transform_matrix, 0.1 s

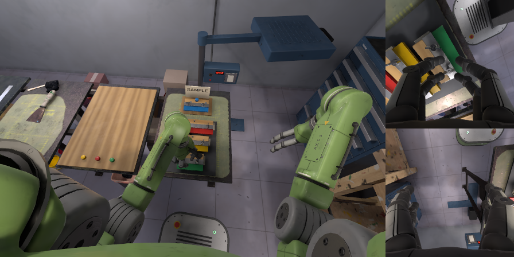R 433 -311 204, 0 0 -100, 0 100 0, 126, tips 18 -74 147, 18 74 147, -18 74 147, -18 -74 147. L 375 89 71, -5 -9 -99, -88 47 0, 19, tips 18 17 146, 18 -17 146, -18 -18 147, -18 17 147. Base. Camera 100 11 783, 52 9 -85, 17 -99 0
right matrix: -1.000 0.000 -0.002 0.433 0.000 1.000 0.000 -0.311 0.002 0.000 -1.000 0.204; gripper: 0.126; thumb: 0.018 -0.074 0.147; index: 0.018 0.074 0.147; middle: -0.018 0.074 0.147; ring: -0.018 -0.074 0.147
left matrix: -0.470 -0.881 -0.052 0.375 -0.876 0.473 -0.091 0.089 0.105 0.003 -0.995 0.071; gripper: 0.019; thumb: 0.018 0.017 0.146; index: 0.018 -0.017 0.146; middle: -0.018 -0.018 0.147; ring: -0.018 0.017 0.147
base: 0.000 0.000 0.000

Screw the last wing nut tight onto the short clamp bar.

right matrix: -1.000 0.000 -0.002 0.433 0.000 1.000 -0.001 -0.311 0.002 -0.001 -1.000 0.204
left matrix: 0.005 -1.000 -0.003 0.383 -0.995 -0.005 -0.104 0.087 0.104 0.004 -0.995 0.071; middle: -0.018 -0.017 0.147
